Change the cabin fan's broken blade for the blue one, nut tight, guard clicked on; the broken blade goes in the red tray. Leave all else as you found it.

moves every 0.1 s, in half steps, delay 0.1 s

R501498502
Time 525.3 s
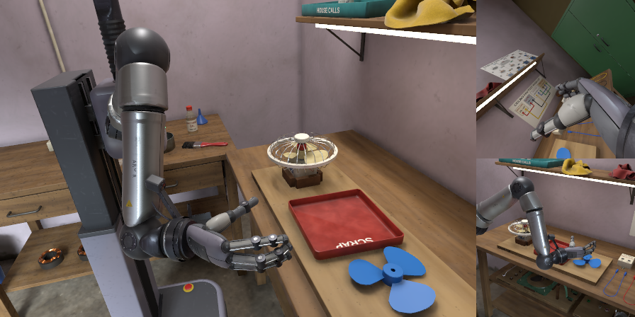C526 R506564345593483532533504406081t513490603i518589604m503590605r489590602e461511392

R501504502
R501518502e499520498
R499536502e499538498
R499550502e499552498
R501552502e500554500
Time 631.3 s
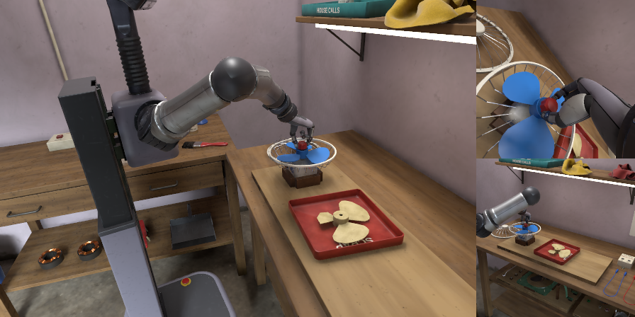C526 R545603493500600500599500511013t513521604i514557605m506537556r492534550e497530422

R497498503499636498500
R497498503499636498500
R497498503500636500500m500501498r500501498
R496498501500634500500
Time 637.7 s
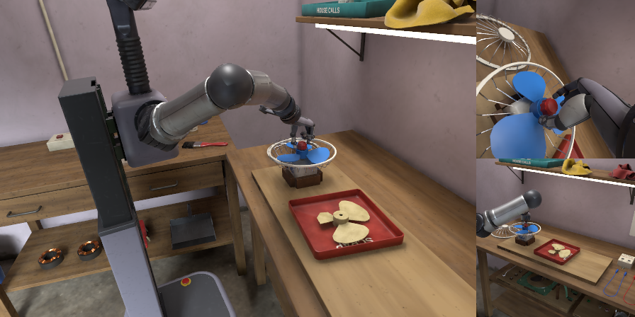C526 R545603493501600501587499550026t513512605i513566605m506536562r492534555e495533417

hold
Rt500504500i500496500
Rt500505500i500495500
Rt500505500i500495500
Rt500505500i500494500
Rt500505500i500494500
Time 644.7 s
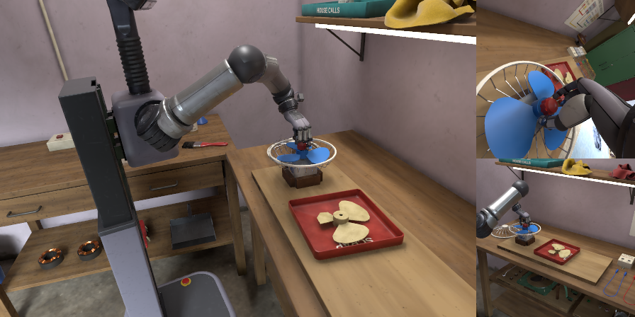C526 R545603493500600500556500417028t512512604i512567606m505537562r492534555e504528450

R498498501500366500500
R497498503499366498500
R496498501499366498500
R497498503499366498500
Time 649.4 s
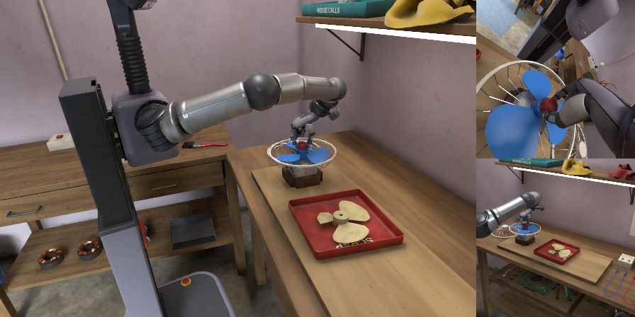C526 R545604493500600500405500531013t513521604i513556605m505538553r492536546e512546444

R498498501500638500500
R498498501500638500500
R498498501502636499500
R498498501502612499500
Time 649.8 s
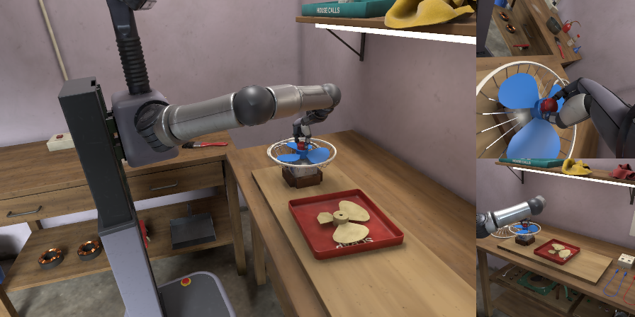C526 R545604493499600499458501591013t510521604i513556606m505538553r492536546e505546423

R498498501504568499500
R501498502t512533485
R502498501499510498500
Rt516533485
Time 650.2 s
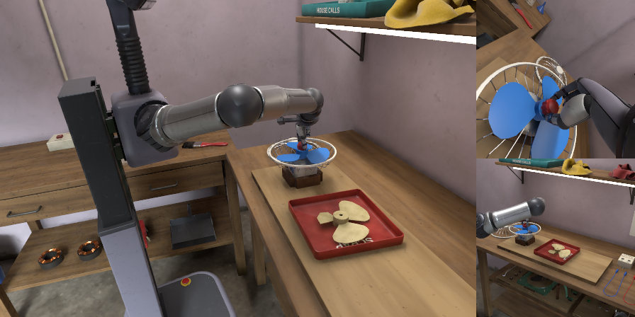C526 R545604493499600501506499600012t504522603i514555606m505538553r492536546e499543415

hold
hold
R502498499498498499500t512527490i503473488
Rt504510498i500490497
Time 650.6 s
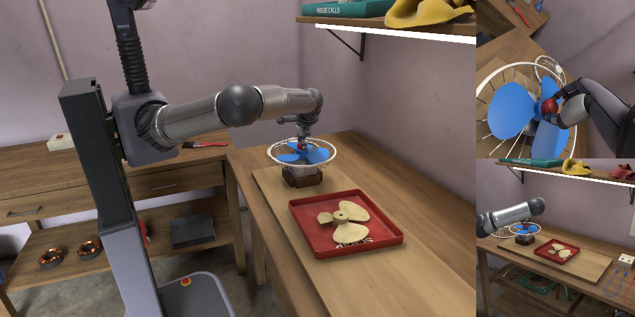C526 R545604493499600501508499600013t506521604i514555606m505538553r492536546e499543415

R501498498498496499500t499499500i500501500
R501498498499492496500t499498500i500502500
R502498499499482496500t500497500i500503500
R500500500499468498500t500496500i500503500
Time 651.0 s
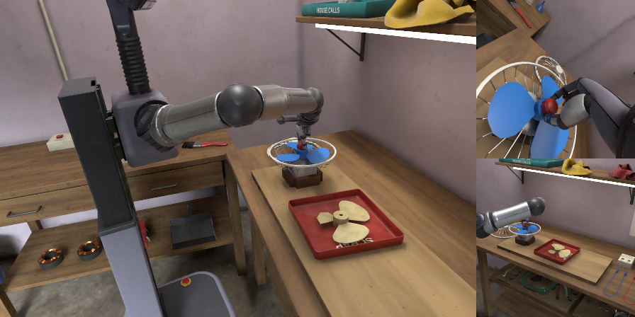C526 R545604493499600501506499600016t506520604i515558606m505538553r492536546e499543415

R498500501498438499500t503490500i499510499m500499504r500499504
R498498501498408499500t505483500i499521498m500498506r500499505
R499494502500388500500t505485500i498516499m500498506r500500506
R499494502500380500500t504491501i499509500m500500505r500499505
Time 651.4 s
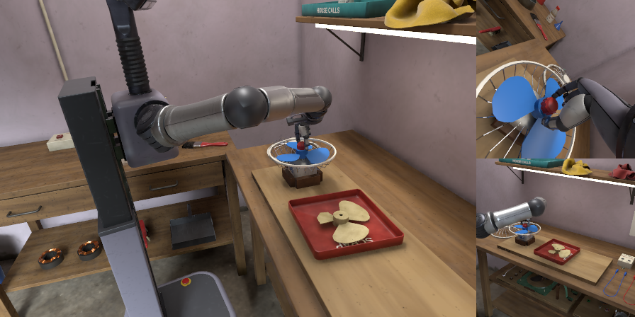C526 R545604492500600500474500597029t508511604i514568605m505537556r492535549e503545419

R497494503502378499500i499501500m500500504r500499504
R497494503500378500500i500499500
R497494503500378500500t501500500i500499500
R497494503500378500500r500500501
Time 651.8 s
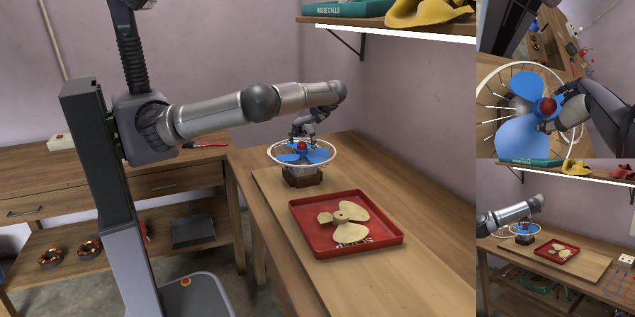C526 R545603493500600500417500556042t512502605i513577605m505536562r492534555e510548436

R496494501500378500500
R496492501498378501500
R496492501498378501500e494480566
R497492503500378500500e486454560
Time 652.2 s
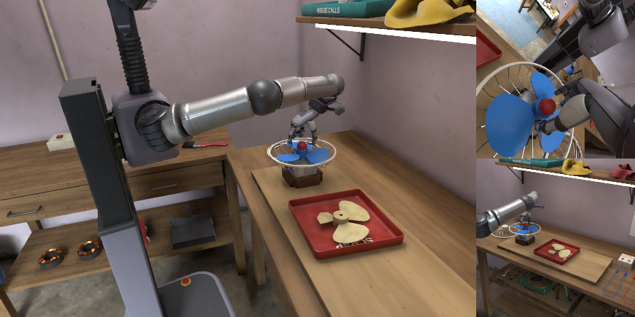C526 R545602493500600500401500486042t512502605i513577605m505536562r492534555e513549452

R497492503500378500500e476436548
R496492501500378500500e469424538
R496492499499378498500e468426519
R498492499500384500500e471436500
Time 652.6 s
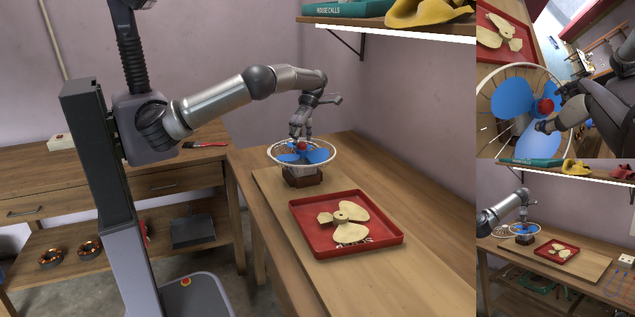C526 R545601493500600500435500424042t512502605i513577605m505536562r492534556e510540461

R498486499498412501500
R498476501498442501500
R498464509500460500500
R498458521502462499500
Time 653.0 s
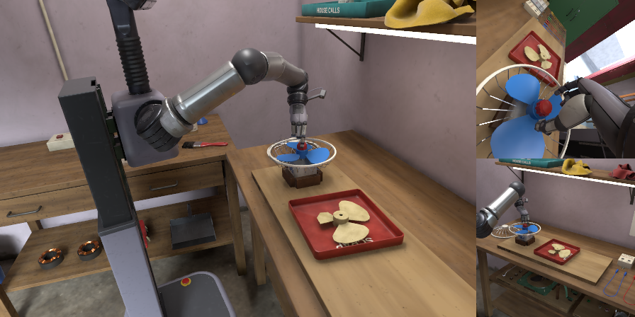C526 R545599493500600499487499401042t512502605i513577605m505536562r492534556e506531461

R496462537505460495500
R495474549507460490500
R498486567511460487500
R498494582512460484500
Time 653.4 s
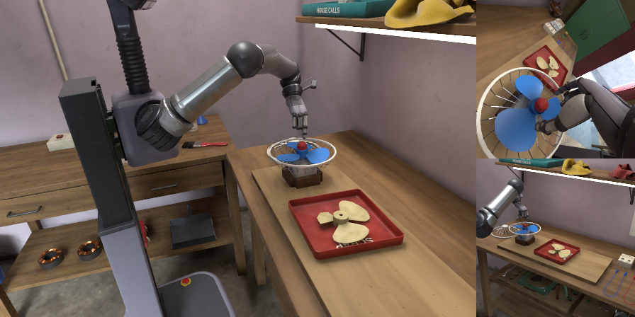C526 R545593498502600502510501401042t512502605i513577605m505536562r492534556e503527460

R499498590512460484500
R498500594512460484500
R498500594514460484500
R500498594514460484500
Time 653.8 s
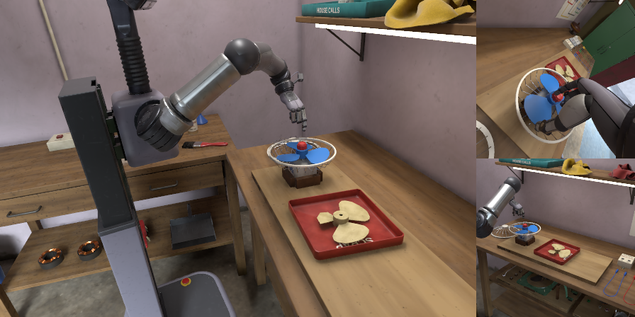C526 R546593513510599510534506406042t512502605i513577605m505536562r492534556e502526466

R500498594514460484500
R500498594514460484500
R499500592514460484500
R500502587514460484500
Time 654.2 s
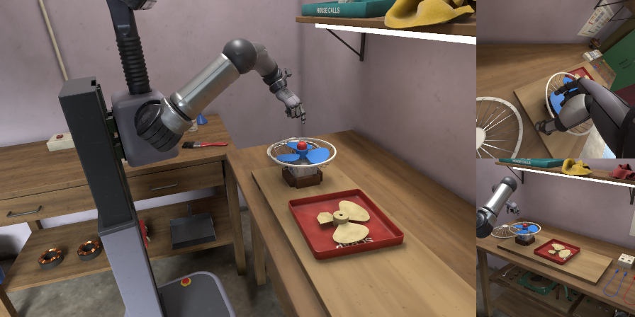C526 R546593529515597521556509418042t512502605i513577605m505536562r492534556e500527472

R499508575514460484500
R500514565514458484500
R499528556514458484500
R500542550514460484500
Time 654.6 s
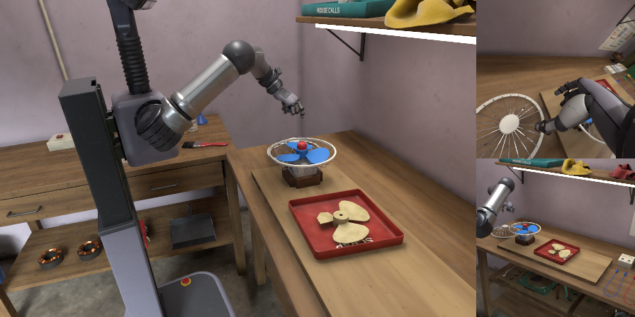C526 R546594544518593533575509434042t512502605i513577605m505536562r492534556e500528476

R501562539514460484500
R499576527512460484500
R500582515512462484500
R499582504512464484500
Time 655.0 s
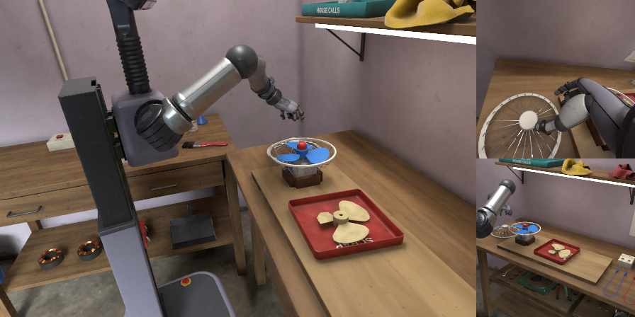C526 R547603551517588544589505455042t512502605i513577605m505536562r492534556e502532476

R498566501511472488500
R498550499508478491500
R498528499
R498514501501494498500
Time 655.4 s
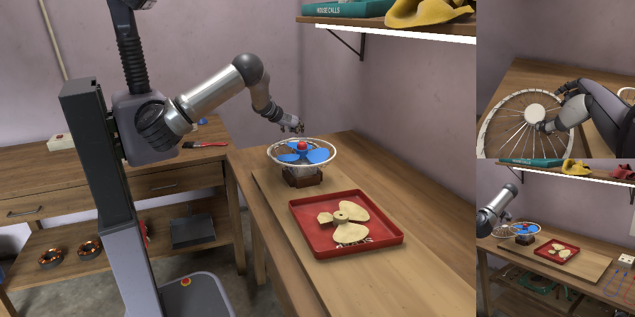C526 R547616552515584553596500472042t512502605i513577605m505536562r492534556e505537475

hold
hold
hold
R498514509t500499500i500499500
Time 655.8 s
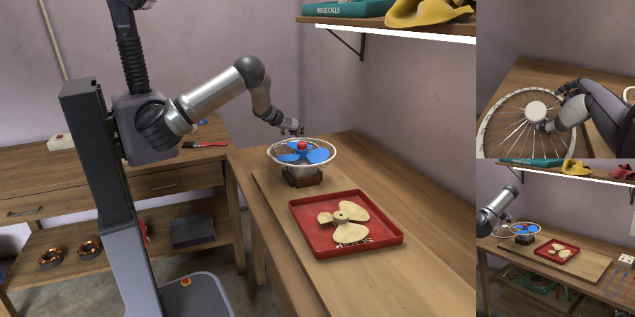C526 R547618552514583554597500475042t512502605i513577605m505536562r492534556e506538475

R499528519500498500500t500505500i500493500r500500499
R501540527t500501500i500499500r500499500
R504542530t500507500i500493500r500500499
R505536526t500499500i500503500r500500501
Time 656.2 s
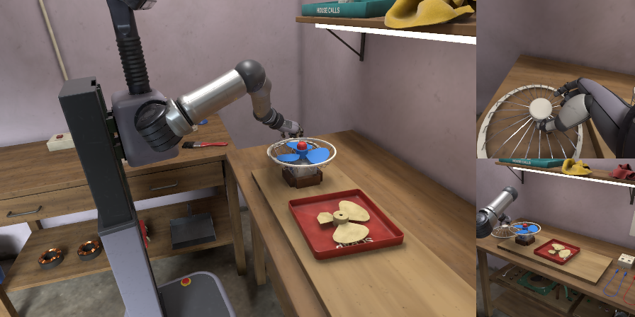C526 R547622555513583554597500476038t512504605i513573605m505536562r492534555e506541477

R504528520
R501516510
R500508506
hold
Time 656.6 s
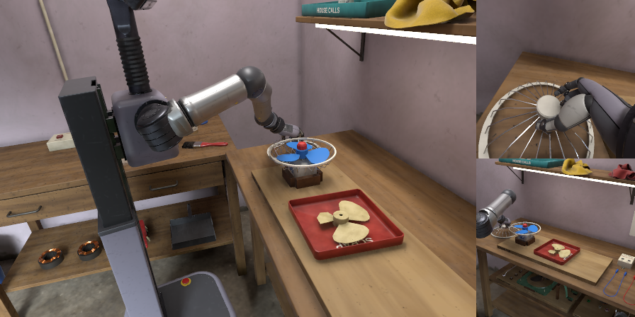C526 R548627558514583554597500476040t512504605i513575605m505536562r492534556e506546482

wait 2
Rt500503500i500495500
R498498501500502500500t500504500
Ri500494500
R499498502t500503500i500495500
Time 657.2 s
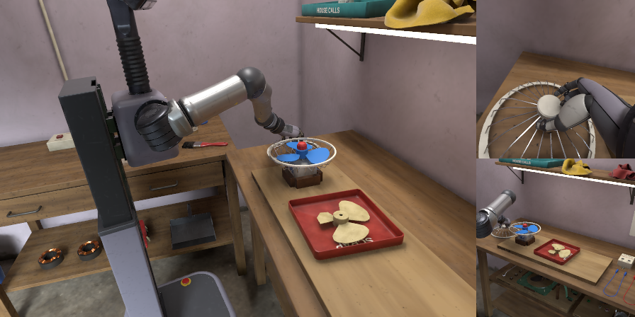C526 R548628559514583554597500476036t512505605i513572605m505536562r492534556e506547482

Rt500503500i500495500
Rt500503500i499500500
Rt500503500i500501500
Rt500504500
